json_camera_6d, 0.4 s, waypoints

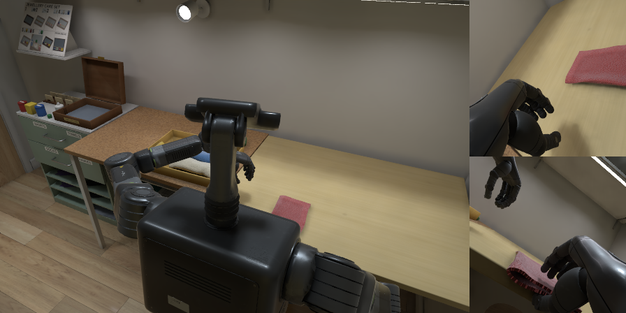R 144 277 1114, 27 7 96, 22 -98 1, 32, tips 15 16 125, 21 64 126, 4 61 126, -12 65 122, -27 66 109. L 34 87 1253, 11 85 52, -92 29 -28, 30, tips 15 -25 125, 21 -69 126, 4 -69 126, -12 -70 122, -27 -72 110. Base. Camera 1602, -1 -84 -54
{"right": {"position": [0.144, 0.277, 1.114], "rotation": [-0.937, -0.206, 0.281, 0.216, -0.976, 0.006], "gripper": 0.032, "thumb": [0.015, 0.016, 0.125], "index": [0.021, 0.064, 0.126], "middle": [0.004, 0.061, 0.126], "ring": [-0.012, 0.065, 0.122], "little": [-0.027, 0.066, 0.109]}, "left": {"position": [0.034, 0.087, 1.253], "rotation": [0.383, 0.447, -0.808, -0.917, 0.289, -0.275], "gripper": 0.030, "thumb": [0.015, -0.025, 0.125], "index": [0.021, -0.069, 0.126], "middle": [0.004, -0.069, 0.126], "ring": [-0.012, -0.070, 0.122], "little": [-0.027, -0.072, 0.110]}, "base": [0.000, 0.000, 0.000]}

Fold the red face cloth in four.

{"right": {"position": [0.143, 0.283, 1.114], "rotation": [-0.937, -0.206, 0.281, 0.216, -0.976, 0.005], "gripper": 0.023, "thumb": [0.015, 0.016, 0.125], "index": [0.021, 0.054, 0.126], "middle": [0.004, 0.051, 0.126], "ring": [-0.012, 0.057, 0.122], "little": [-0.027, 0.058, 0.109]}, "left": {"position": [0.034, 0.087, 1.253], "rotation": [0.383, 0.447, -0.808, -0.917, 0.288, -0.275], "gripper": 0.030, "thumb": [0.015, -0.025, 0.125], "index": [0.021, -0.069, 0.126], "middle": [0.004, -0.069, 0.126], "ring": [-0.012, -0.070, 0.122], "little": [-0.027, -0.073, 0.109]}, "base": [0.000, 0.000, 0.000]}
